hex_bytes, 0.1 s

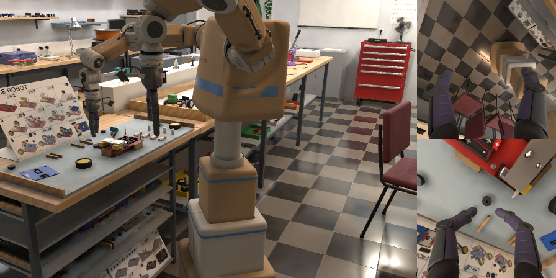R -470 507 1587, 0 100 0, 6 -1 -100, 34, tips 0 -26 147, 0 24 147. L -140 289 995, 0 100 0, -24 0 97, 126, tips 0 75 146, 0 -74 147. Base. Camera 588, 0 32 95, 100 -2 0

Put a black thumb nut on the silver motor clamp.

806807892800800800BB1800800800800800800800800800800800800000800800800800800800800800800
